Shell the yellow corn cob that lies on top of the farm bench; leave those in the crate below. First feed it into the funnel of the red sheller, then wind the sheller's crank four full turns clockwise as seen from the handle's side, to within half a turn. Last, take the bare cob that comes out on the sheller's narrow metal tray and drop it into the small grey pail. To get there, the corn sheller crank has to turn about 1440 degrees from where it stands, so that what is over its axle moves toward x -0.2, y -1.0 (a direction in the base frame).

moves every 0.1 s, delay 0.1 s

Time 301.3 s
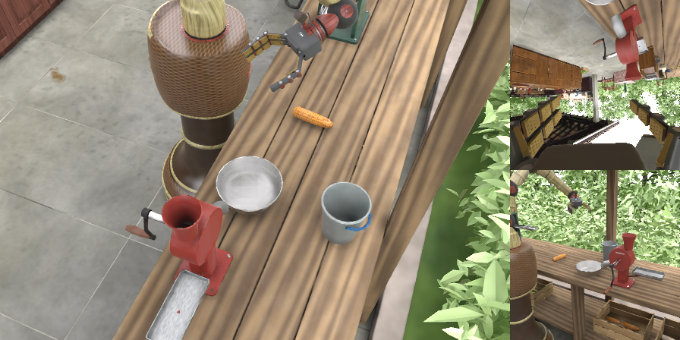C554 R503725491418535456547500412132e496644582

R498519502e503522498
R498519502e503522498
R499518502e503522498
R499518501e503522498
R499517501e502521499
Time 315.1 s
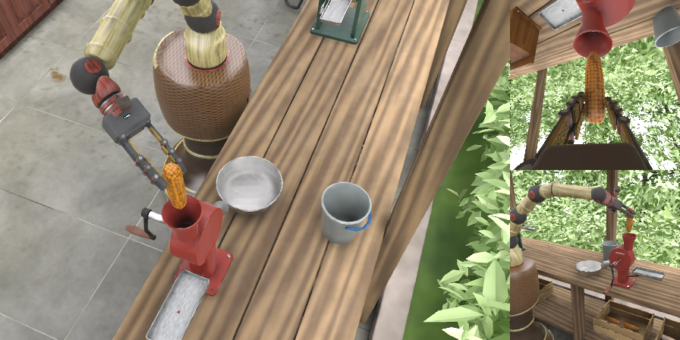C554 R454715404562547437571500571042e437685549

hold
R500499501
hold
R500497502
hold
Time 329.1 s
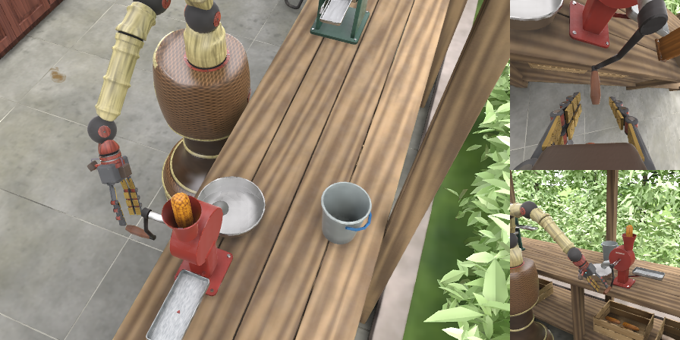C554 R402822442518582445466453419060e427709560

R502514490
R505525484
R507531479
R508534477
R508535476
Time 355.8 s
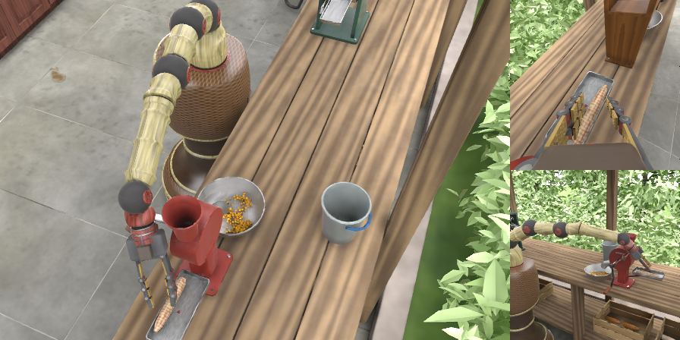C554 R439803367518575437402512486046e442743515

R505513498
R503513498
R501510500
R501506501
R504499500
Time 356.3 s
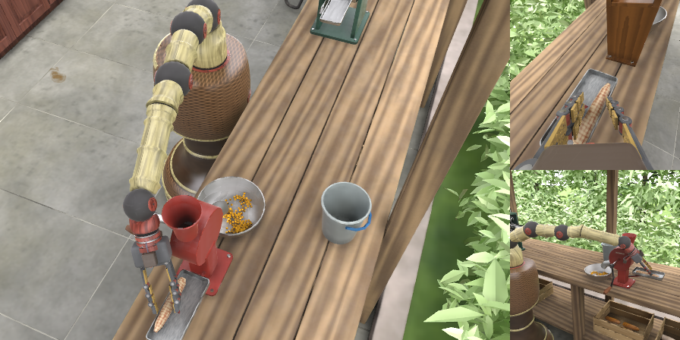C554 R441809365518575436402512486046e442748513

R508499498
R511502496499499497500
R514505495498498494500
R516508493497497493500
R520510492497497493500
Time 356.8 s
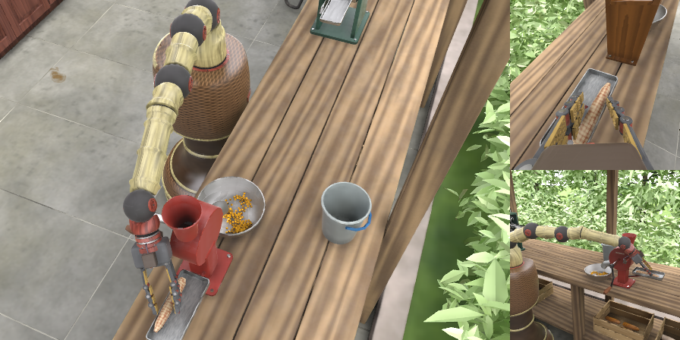C554 R441809365520574436402515487048e442752512

R523512490498497493500
R526513489498496493460
R527513489498496494460
R527513489498495495460
Re502517495
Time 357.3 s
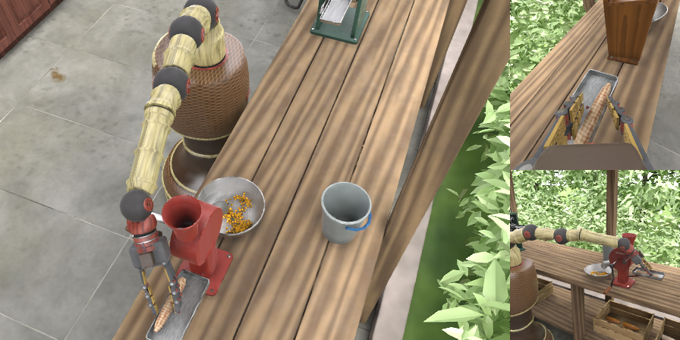C554 R441809365521573435402518489047e442754511

R502501498500500500503e497498500
R504501498500500500500
hold
R498503503
R487494505
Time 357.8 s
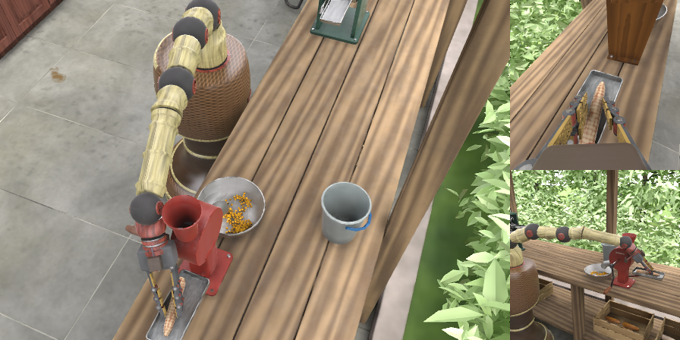C554 R445812363518575436402515490039e443751512

R489492507
R495497505499499498492
R501499500498499498500
R504501497497499499500
R505502497496499499500
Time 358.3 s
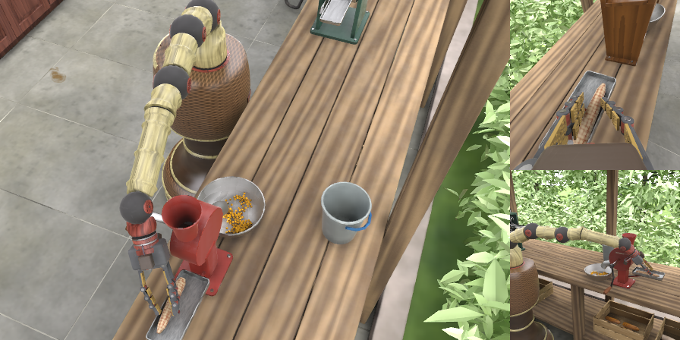C554 R440809363521572434402518489046e441751513

R505503498
R502502501499500499500
hold
hold
hold
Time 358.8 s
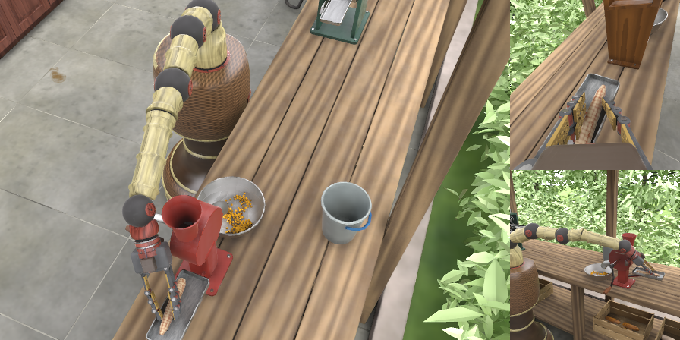C554 R442811361522570432402518488040e441753513

hold
R502500502
R505502501
R506504501501501500500
R505504501501501500460
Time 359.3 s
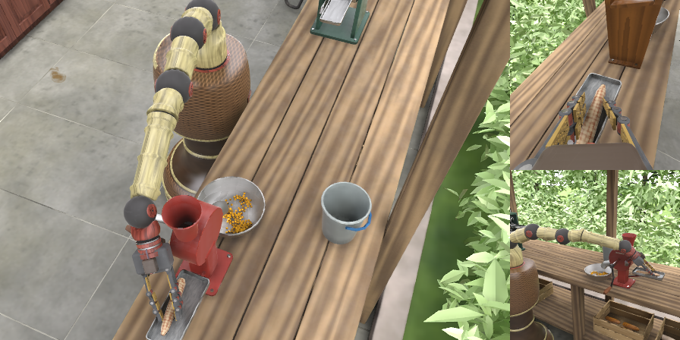C554 R444812360521570432402518488040e442754512

hold
R500500503
R499498504
hold
hold
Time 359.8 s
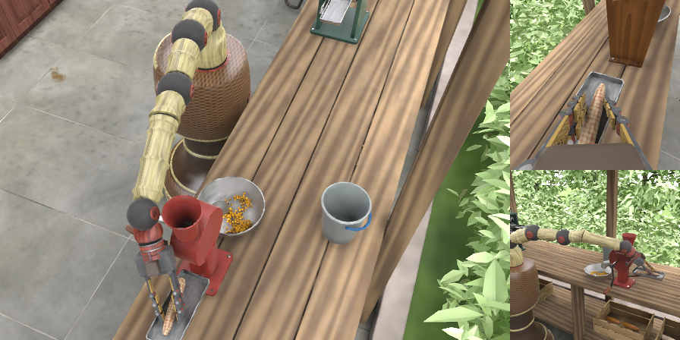C554 R444813360521571432402518489036e443755511

hold
hold
hold
hold
hold
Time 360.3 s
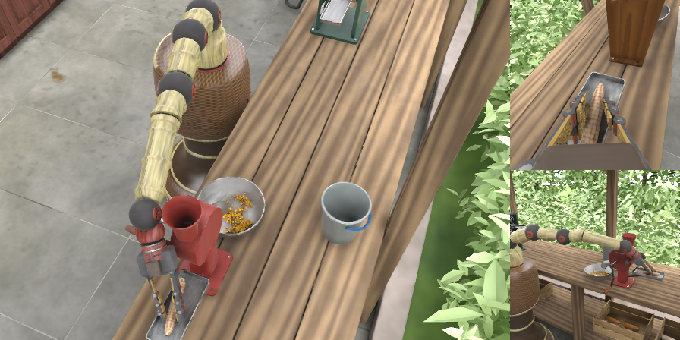C554 R446813360520571432402519491031e443755511

hold
R495498505
R495498505
R495498505500497500500
R494496505501499494500
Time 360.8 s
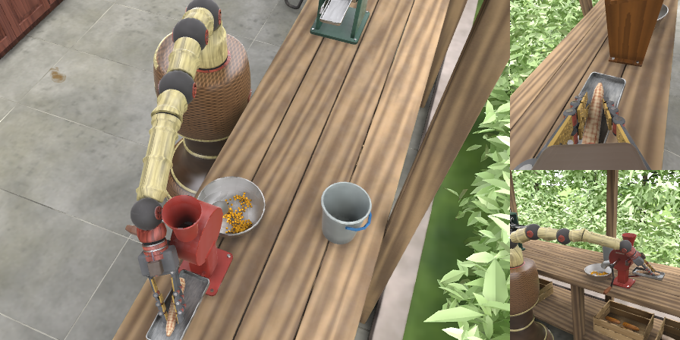C554 R446813360520571432402520492030e443754512

R493494505501502488500e488516496
R492492505501503484500
R493490506502504483500
R494489507502504483500
R496487507502504483500
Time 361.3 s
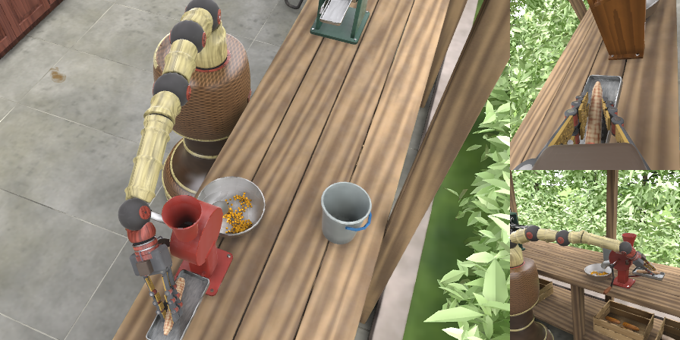C554 R444810360531566432411545503026e438756511

R498485507501504485500
R499483507501503487500
R501482506500502491500
R501484505500501495500
R501490504
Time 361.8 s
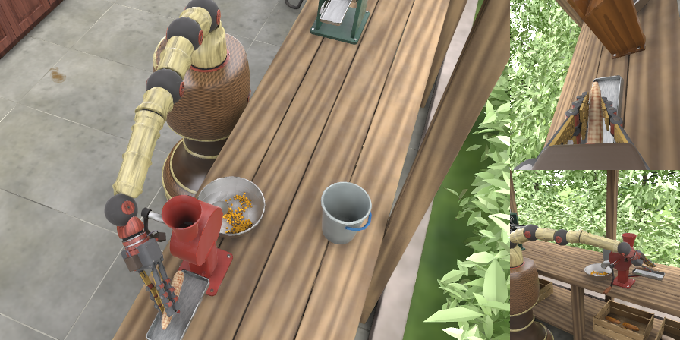C554 R443803361540560431422562508024e435753513

hold
hold
hold
hold
hold
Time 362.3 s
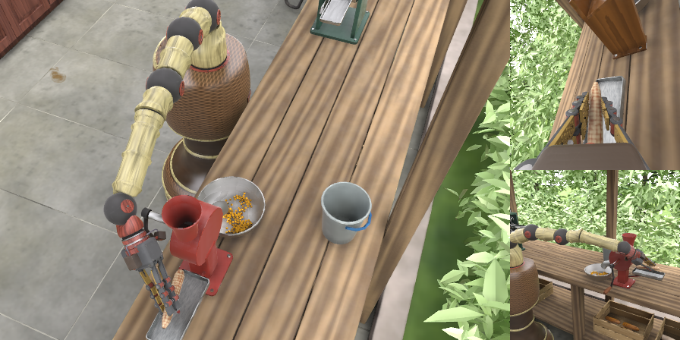C554 R443803361540560431422562508024e435753513

R499497505
R500497505
hold
R500499504
hold
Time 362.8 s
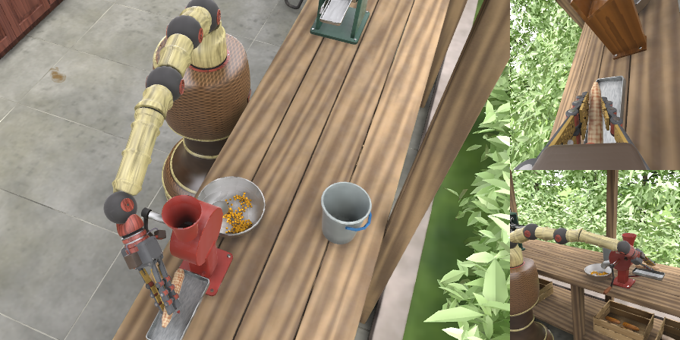C554 R443802362540560431422562509024e435752513

hold
R496489504
R492479505500501499500
R486466504500503498500
R482458503499505497500
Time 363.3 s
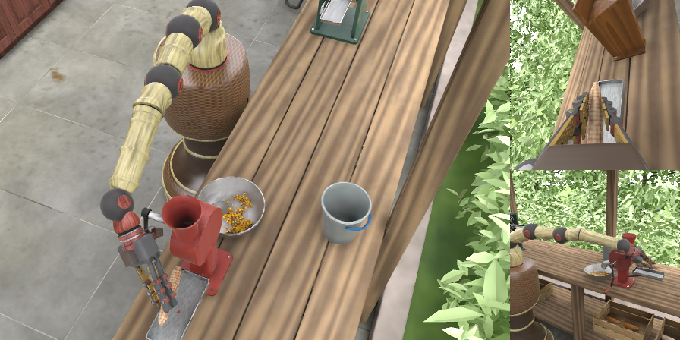C554 R440795362540559430423563510024e434748514

R479451502499507494500
R478448501499509492500
R479446500499511490500
R483445500499512489500
R491444501500513487500
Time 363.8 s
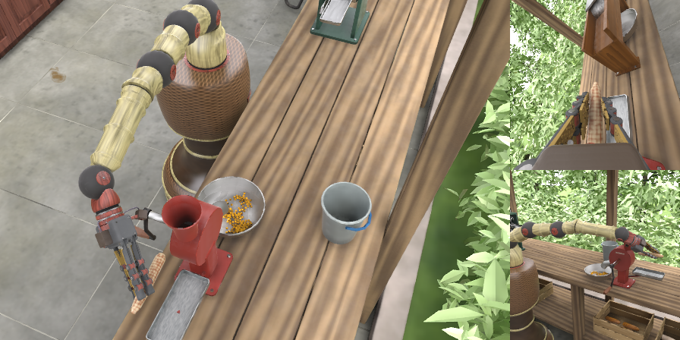C554 R430769361536553423436574521024e430737517

R501444503502513487500
R518452506505512488500
R534460509508510489500
R547472512511508491500
R553482515512506494500
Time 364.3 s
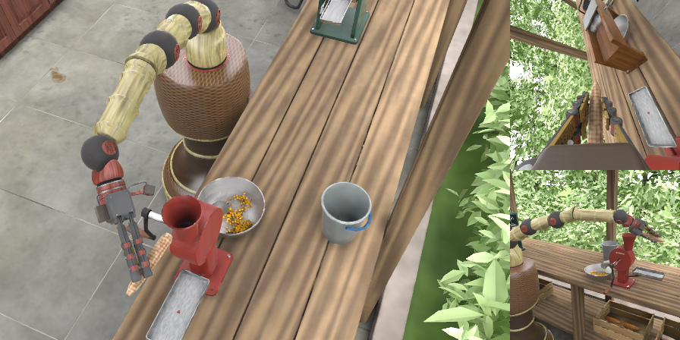C554 R441747363531554422459582540024e438722520

R554490518512505496500
R554495521512504497500
R552499524512503497500
R551503525513502498500
R550506526513502498500
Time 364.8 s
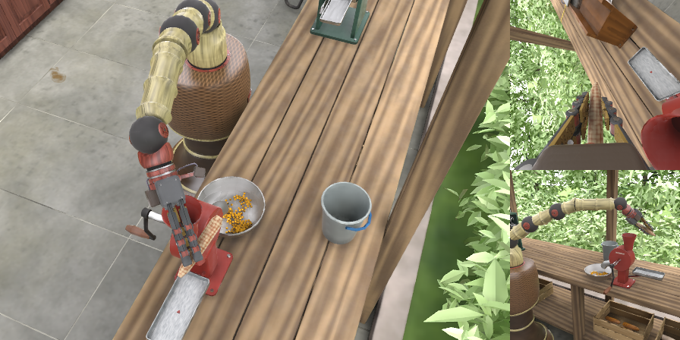C554 R469745372529568433467573560024e452713523

R549509526513503498500
R548511528513503498500
R547512530513502497500
R546514532513502497500
R544516533513502497500
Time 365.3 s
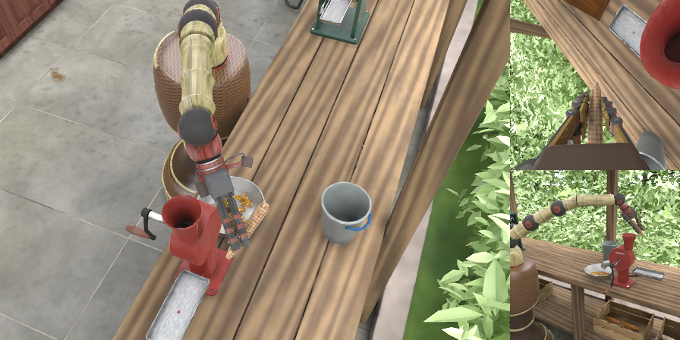C554 R495752386529581449473558577024e465710525

R544518533514502497500
R544519534514503497500
R544520534513503497500
R543518535512503497500
R542516536512503498500
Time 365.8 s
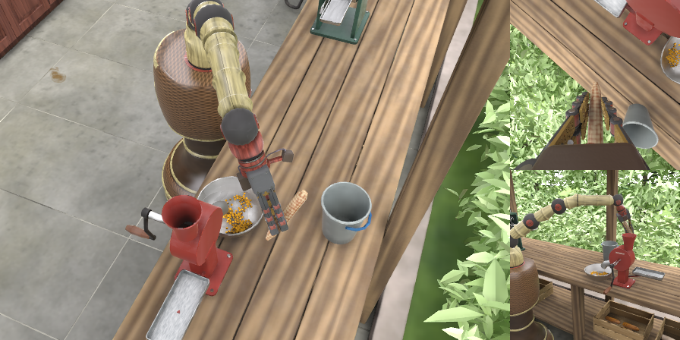C554 R518763402531589467480540590024e475708528

R543515536512503498500
R543516536511503498500
R543516536511503498500
R543514536510503498500
R543514536510504499500
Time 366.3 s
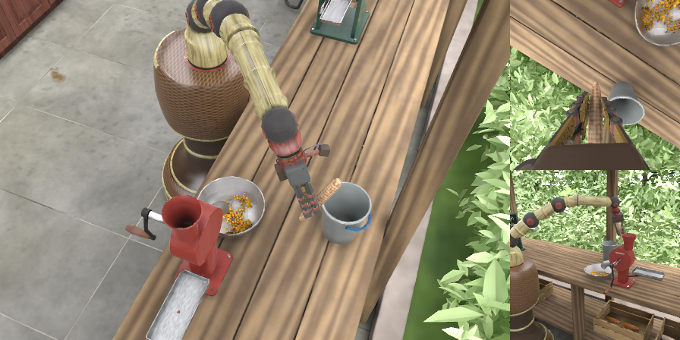C554 R542772420532593484486522597024e486708531

R542514537510504499500
R541514536510504499500
R538513534510503498500
R535512531509503498500
R526510524507502498500
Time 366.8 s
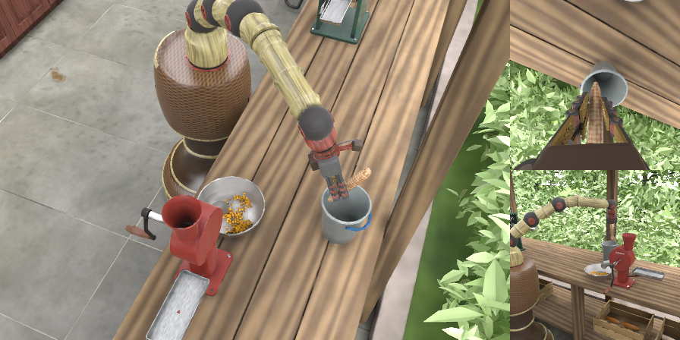C554 R563780437533594498493505600024e496709534

R518506518505502499500
R509502510
R502499505
hold
hold
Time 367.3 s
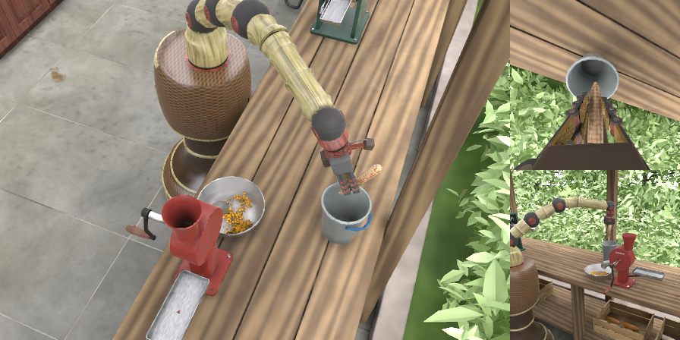C554 R569783442534594502495500600024e498710535

hold
hold
R499498501
R499498499
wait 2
R498498502
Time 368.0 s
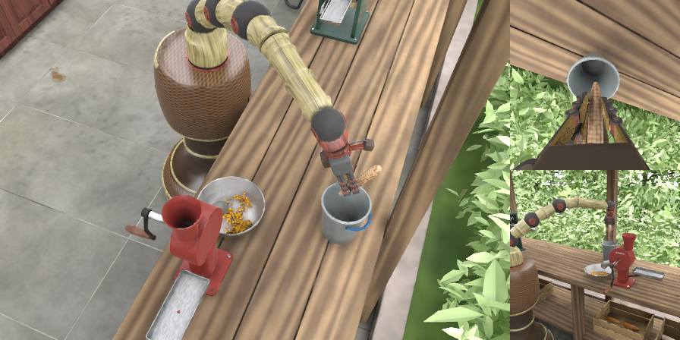C554 R568783441534594502495500600024e498711534

hold
R499500502
R501506502
R501516502
R501526502
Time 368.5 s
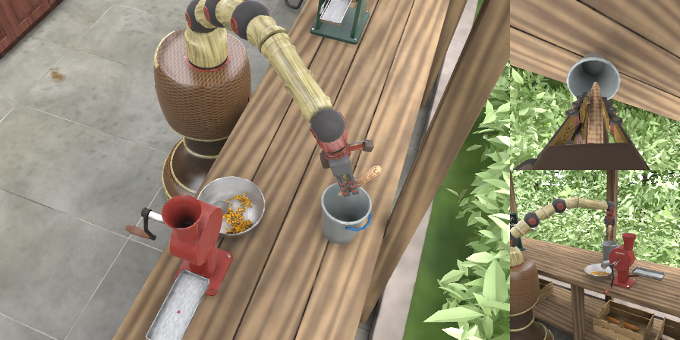C554 R569785441534594502495500600024e499712534

R500532502
R499536502
R499538502
R499537502
R499533502
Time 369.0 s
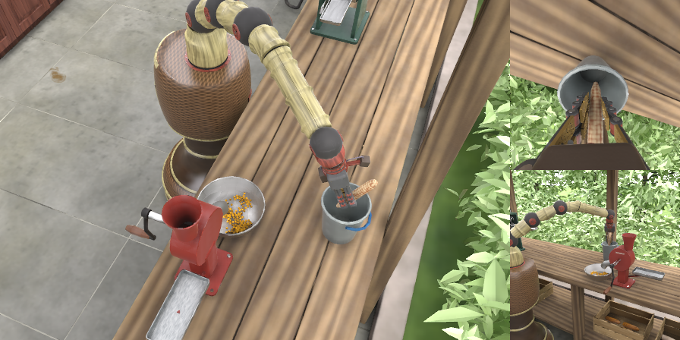C554 R569804441534594502495500600024e500717532

R499525501
R499516501500500499516
R499507502
R499500502499500500500
hold
